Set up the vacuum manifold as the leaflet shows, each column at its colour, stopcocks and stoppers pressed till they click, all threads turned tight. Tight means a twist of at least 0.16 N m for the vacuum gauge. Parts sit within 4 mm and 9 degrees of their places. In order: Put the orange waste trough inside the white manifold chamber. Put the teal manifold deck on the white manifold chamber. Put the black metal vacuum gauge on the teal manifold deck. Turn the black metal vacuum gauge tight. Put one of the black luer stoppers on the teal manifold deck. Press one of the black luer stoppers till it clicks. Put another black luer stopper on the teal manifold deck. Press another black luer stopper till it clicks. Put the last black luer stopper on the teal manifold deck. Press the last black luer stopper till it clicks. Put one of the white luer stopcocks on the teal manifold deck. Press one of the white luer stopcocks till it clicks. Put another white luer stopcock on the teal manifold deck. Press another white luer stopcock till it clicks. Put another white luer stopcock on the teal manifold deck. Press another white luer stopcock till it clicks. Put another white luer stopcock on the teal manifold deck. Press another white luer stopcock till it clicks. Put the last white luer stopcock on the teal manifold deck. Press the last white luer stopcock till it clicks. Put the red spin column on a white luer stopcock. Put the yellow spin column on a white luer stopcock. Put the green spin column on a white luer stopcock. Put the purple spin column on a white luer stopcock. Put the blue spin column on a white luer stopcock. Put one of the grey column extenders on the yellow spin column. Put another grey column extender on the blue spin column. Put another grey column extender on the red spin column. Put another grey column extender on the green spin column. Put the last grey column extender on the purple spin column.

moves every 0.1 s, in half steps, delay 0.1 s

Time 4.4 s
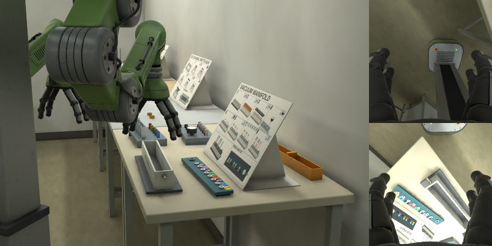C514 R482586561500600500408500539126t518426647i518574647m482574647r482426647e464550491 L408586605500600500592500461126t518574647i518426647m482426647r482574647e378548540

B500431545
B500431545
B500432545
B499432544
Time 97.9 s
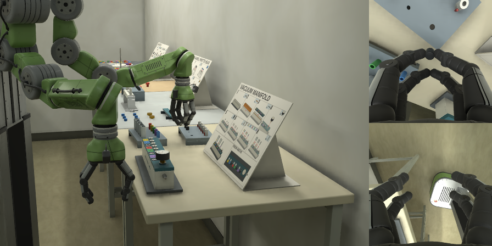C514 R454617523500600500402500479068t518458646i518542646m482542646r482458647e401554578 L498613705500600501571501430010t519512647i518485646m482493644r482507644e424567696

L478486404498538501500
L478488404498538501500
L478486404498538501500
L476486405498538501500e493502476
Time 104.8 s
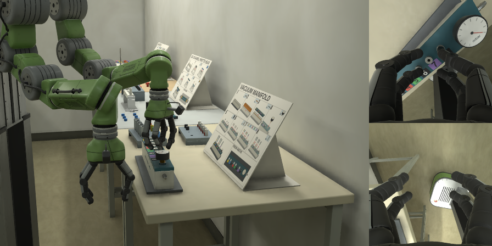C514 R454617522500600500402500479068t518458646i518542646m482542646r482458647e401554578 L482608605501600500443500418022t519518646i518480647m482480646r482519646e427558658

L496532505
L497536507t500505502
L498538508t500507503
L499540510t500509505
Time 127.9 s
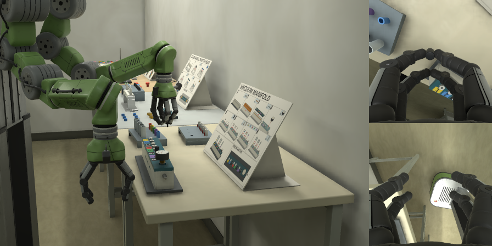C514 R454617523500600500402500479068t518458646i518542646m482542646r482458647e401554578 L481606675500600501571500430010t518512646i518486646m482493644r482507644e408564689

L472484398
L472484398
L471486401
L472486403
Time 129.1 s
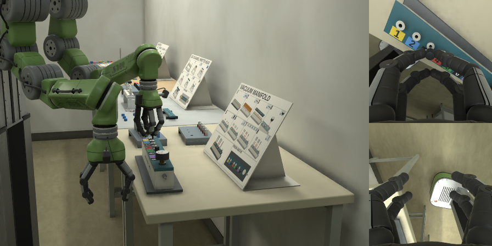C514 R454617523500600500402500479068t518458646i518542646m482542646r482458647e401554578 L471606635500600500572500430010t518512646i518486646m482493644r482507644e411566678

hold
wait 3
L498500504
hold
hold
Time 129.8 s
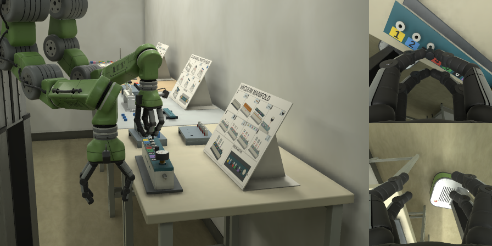C514 R454617522500600500402500479068t518458646i518542646m482542646r482458647e401554578 L471606635500600500571500430010t518512646i518486646m482493644r482507644e411566678

L498498504
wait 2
L498508501
L498516501
L498516501
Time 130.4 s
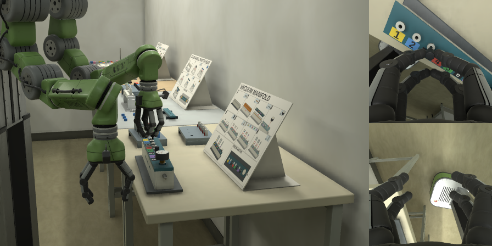C514 R454617522500600500402500479068t518458646i518542646m482542646r482458647e401554578 L471607635500600500571500430010t518512646i518486646m482493644r482507644e411566678

L500512500
L498512501
L499510503
L497514502
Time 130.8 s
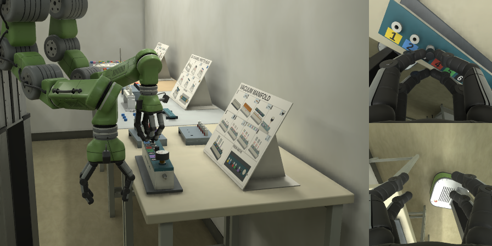C514 R454617522500600500402500479068t518458646i518542646m482542646r482458647e401554578 L471610635500600500571500430010t518512646i518486646m482493644r482507644e411568678

L497516502
hold
L499502503
hold
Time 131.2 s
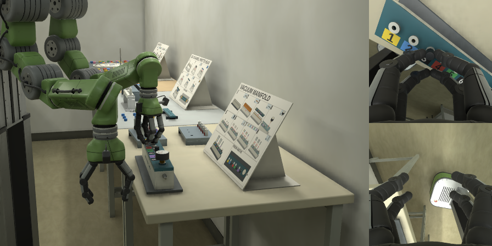C514 R454617522500600500402500479068t518458646i518542646m482542646r482458647e401554578 L471612635500600500571500430010t518512646i518486646m482493644r482507644e410569679

hold
Lt500495499i500507498m500502499r500498499
Lt500498500i500502500m500501500r500499500
Lt500501500i500499500m500499500r500501500
Li500499500m500498500r500501500
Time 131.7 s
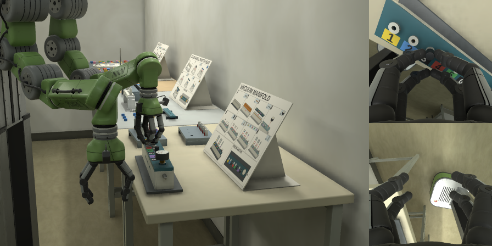C514 R454617522500600500402500479068t518458646i518542646m482542646r482458647e401554578 L471612635500600500571500430011t518512647i518485647m482493645r482507644e411569679

Lt500502500i500498500m500498500r500502500
Lt500503500i500498500m500497500r500503500
Lt500506500i500495500m500492501r500508501
Lm500491501r500509501
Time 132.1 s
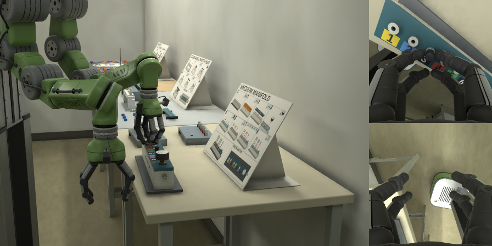C514 R454617522500600500402500479068t518458646i518542646m482542646r482458647e401554578 L471613635500600500571500430016t518515647i518483647m482491645r482509644e411569679

Li500498500m500492502r500508502
Lm500495501r500506501
L498498501m500497501
L498486501
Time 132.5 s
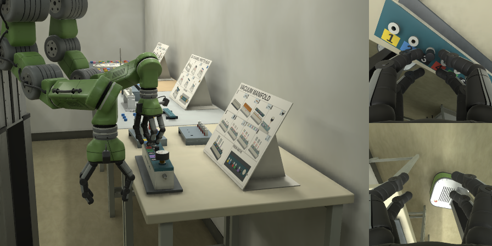C514 R454617522500600500402500479068t518458646i518542646m482542646r482458647e401554578 L471613635500600500571500430023t518519646i518480647m482482646r482518646e411569679

L497474502
L494472506m500499500
L492478510
L485486518
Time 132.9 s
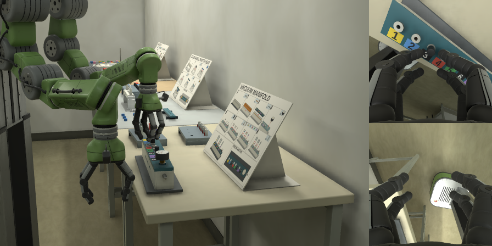C514 R454617522500600500402500479068t518458646i518542646m482542646r482458647e401554578 L471608636500600500571500430023t518519646i518480647m482481646r482520646e411567679

L477494523
L482502517
L491508508
L498510504
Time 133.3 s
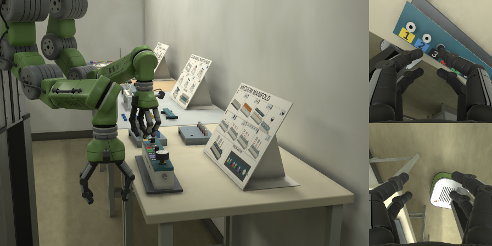C514 R454617523500600500402500479068t518458646i518542646m482542646r482458647e401554578 L467608639500600500571500430023t518520646i518480647m482480646r482520646e407567681

L501512502
L500514500
L497520502t500502501
L495524503t500504502
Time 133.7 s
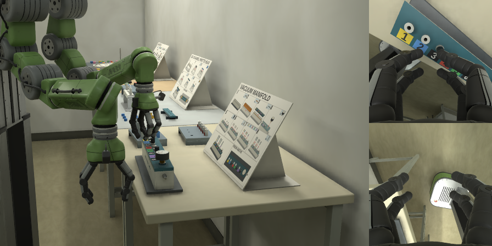C514 R454617522500600500402500479068t518458646i518542646m482542646r482458647e401554578 L468609638501600500571499430020t518517645i518480647m482480646r482520646e407568681

L495526503t500505503
L496528505t500507503
L494530506t500508504
Lt500510505
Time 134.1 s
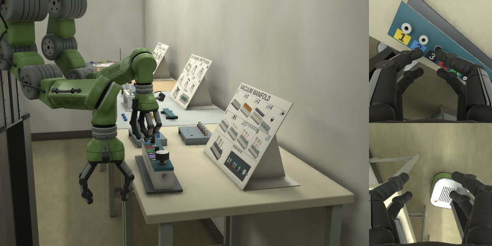C514 R454617522500600500402500479068t518458646i518542646m482542646r482458647e401554578 L469609638503600499571497430018t518514643i518480647m482480646r482520646e407569681

Lt500511506
Lt501513506
L492530507t501514506
Lt501515507
L492536507t501516507
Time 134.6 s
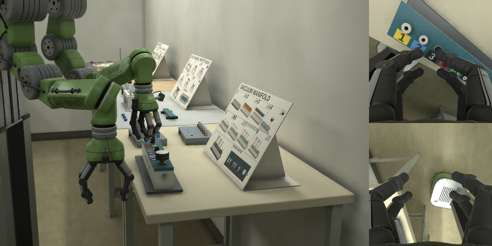C514 R454617522500600500402500479068t518458646i518542646m482542646r482458647e401554578 L469609638504600499571497430018t518515644i518480647m482480646r482520646e407569681

L492542510t500517507
Lt500519507
Lt500520507
Lt501521507
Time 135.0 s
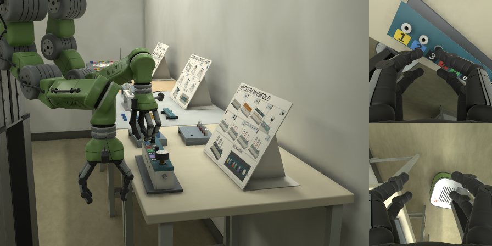C514 R453616523500600500402500479068t518458646i518542646m482542646r482458647e401554578 L468609638505600499571496430019t518515644i518480647m482480646r482520646e406569682

Lt501521507
L492540507t500513506
L492530507t500511505
L494514506t500511505
L494492506t500512505
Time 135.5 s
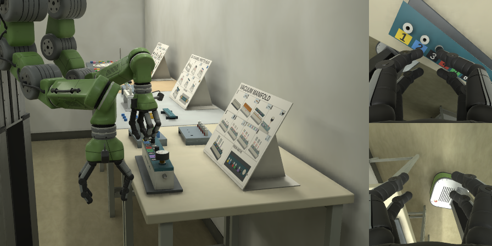C514 R454616523500600500402500479068t518458646i518542646m482542646r482458647e401554578 L468609639504600499571496430021t518517645i518480647m482480646r482520646e406569682

L497468507502498508500t500512505
L509456518500486504500t500507502
L518460534499470503500t500495498
L526480555501454502500t500492497
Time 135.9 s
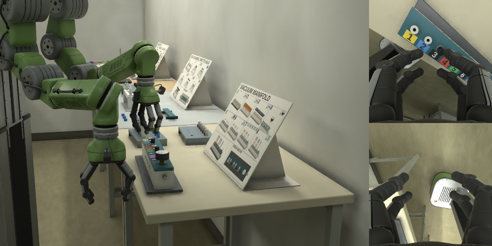C514 R454617522500600500402500479068t518458646i518542646m482542646r482458647e401554578 L469603641500600500577500436032t518529650i518480647m482480646r482520646e408565681

L536496567500442500500t500492497
L541506576500438500500
L543506577500436500500
L543508577500436500500
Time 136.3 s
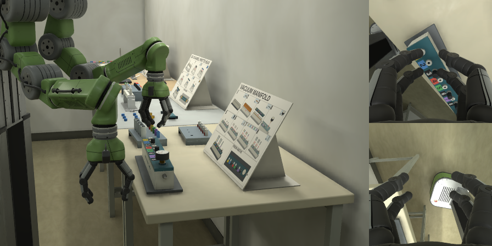C514 R454616523500600500402500479068t518458646i518542646m482542646r482458647e401554578 L477602656500600500596500473024t518520647i518480647m482480646r482520646e410565684

L542508578502436499500
L540506579502434499500
L540506579502436499500
L541506580502436499500
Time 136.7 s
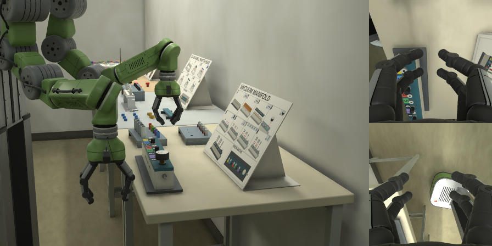C514 R454617522500600500402500479068t518458646i518542646m482542646r482458647e401554578 L486603672500600499598500522023t518520647i518480647m482480646r482520646e415567687

L540506583502436499500
L541506585500436500500
L541508585500436500500
L539506584502436499500
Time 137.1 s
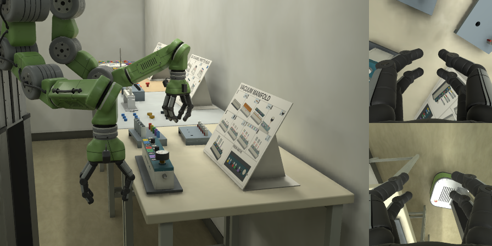C514 R454617523500600500402500479068t518458646i518542646m482542646r482458647e401554578 L496605690499600499576501565023t518520647i518480647m482480646r482520646e422568691

L537506585502436499500
L535506586502436499500
L536506588502436499500
L534504589502436499500
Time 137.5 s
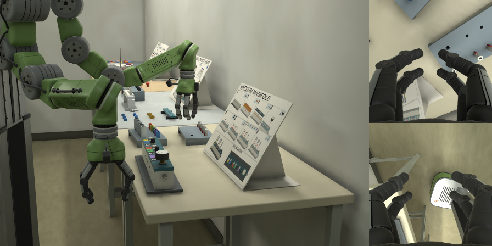C514 R454617523500600500402500479068t518458646i518542646m482542646r482458647e401554578 L504607709499600499537501593023t518520647i518480647m482480646r482520646e431569697

L533504587502434499500
L531506587502434499500
L531506587502436499500
L529506588502436499500
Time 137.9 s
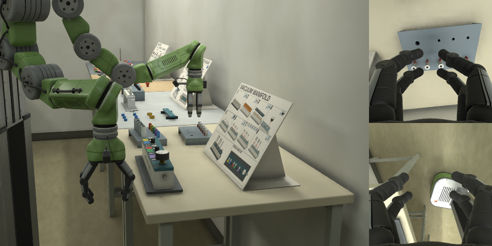C514 R454617523500600500402500479068t518458646i518542646m482542646r482458647e401554578 L511608728499600500489500599023t518520647i518480647m482480646r482520646e439566705

L528506586502436499500
L527506584501436497500
L524508579501440497500
L518520561502452499500
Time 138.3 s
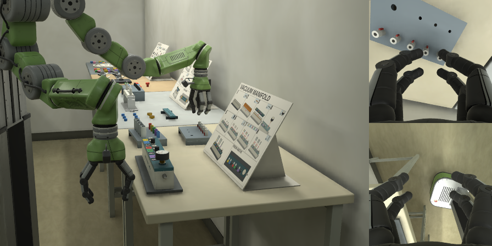C514 R454616523500600500402500479068t518458646i518542646m482542646r482458647e401554578 L518610747499600499444500583023t518520647i518480647m482480646r482520646e447559715

L510532540502468499500
L504530519501484497500
L499520503
L498510497502500499500
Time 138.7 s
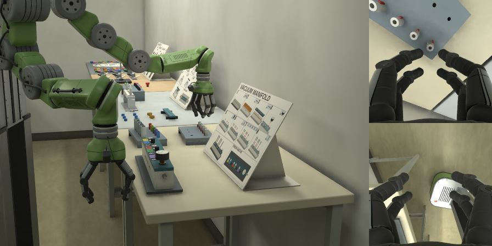C514 R454616523500600500402500479068t518458646i518542646m482542646r482458647e401554578 L520616755500600499429500570023t518520647i518480647m482480646r482520646e451553720

hold
hold
hold
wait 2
L496498498
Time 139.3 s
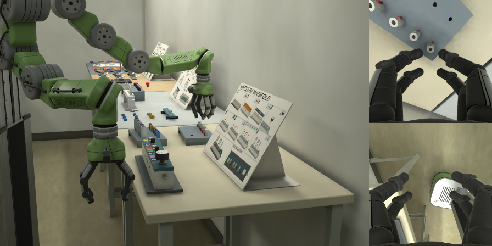C514 R454616523500600500402500479068t518458646i518542646m482542646r482458647e401554578 L520617754500600500429500570023t518520647i518480647m482480646r482520646e451554720

hold
hold
hold
L499508498
L499520498
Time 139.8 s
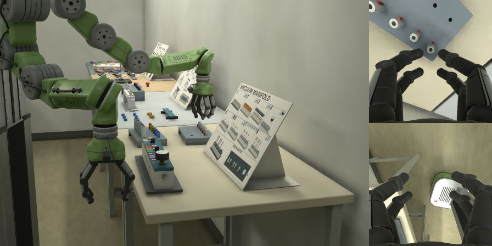C514 R454616523500600500402500479068t518458646i518542646m482542646r482458647e401554578 L520617754500600500429500570023t518520647i518480647m482480646r482520646e451554720

L497524499
L497522499
L497516499
L497510499
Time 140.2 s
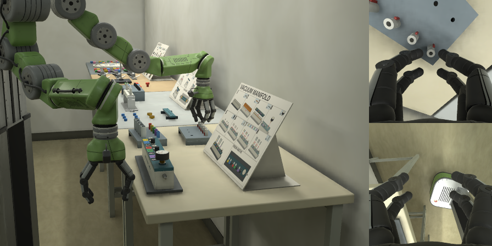C514 R454617523500600500402500479068t518458646i518542646m482542646r482458647e401554578 L520622754500600500429500570023t518520647i518480647m482480646r482520646e451554720

L497504499
hold
hold
Lt500495500i500505500m500505500r500496500
hold
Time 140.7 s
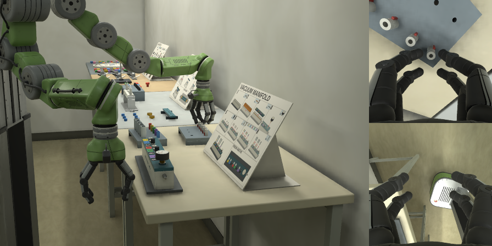C514 R454616523500600500402500479068t518458646i518542646m482542646r482458647e401554578 L520624754500600500429500570023t518520647i518480647m482480646r482520646e451554720

Lt500495500i500505500
Lt500495500i500505500m500505500r500496500
Lt500495500i500505500m500505500r500496500
Lm500505500
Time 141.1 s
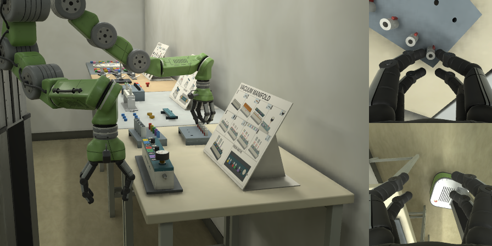C514 R454616523500600500402500479068t518458646i518542646m482542646r482458647e401554578 L520624754500600500429500570012t518514647i518486647m482485646r482516646e451554720

Lt500501500i500500499r500496501
Lt500497499i500505498m500503499r500498500
Lt500493497i500510496m500507497r500494497
Lt500492496i500511496m500507496r500493496
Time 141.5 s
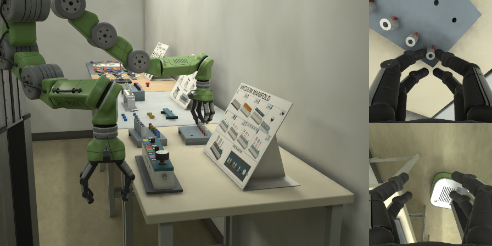C514 R454617523500600500402500479068t518458646i518542646m482542646r482458647e401554578 L520624754500600500429500570011t518513647i518486647m482490646r482512647e451554720

L497494499t500492497i500511496m500506497
L497488499
L497478499r500497499
L497470499
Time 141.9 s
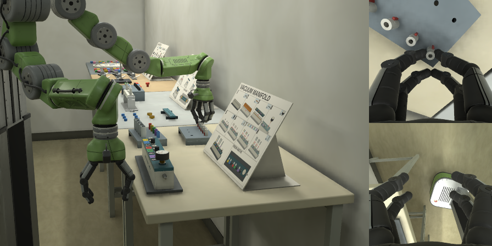C514 R454616523500600500402500479068t518458646i518542646m482542646r482458647e401554578 L520623754500600500429500570008t518512647i518487647m482495644r482508644e451554720

L493464488
L483458471
L470460446
L456470422
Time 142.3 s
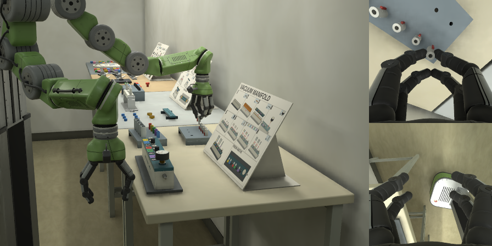C514 R454616523500600500402500479068t518458646i518542646m482542646r482458647e401554578 L519615751500600500429500570008t518512647i518487647m482495644r482508644e449557718

L449482407
L450486401
L451486399
L454486399499498503500
